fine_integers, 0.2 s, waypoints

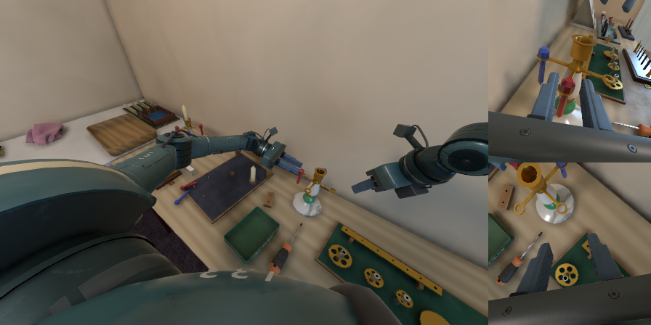R 504 -74 242, 30 30 -91, 71 -71 0, 44. L 570 116 162, 1 -98 -18, -100 -1 0, 27. Base. Head 32 42. Camera 100 45 576, 63 40 -67, 54 -84 0
50438,-7437,24152,-26936,-11151,-5986,4363,56964,11552,16215,13489,-13401,11227,2682,0,0,0,5653,7326

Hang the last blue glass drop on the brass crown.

50410,-7425,24139,-26939,-11152,-5987,4363,56721,13815,16961,14491,-13171,11568,2682,17,0,1,5648,7326
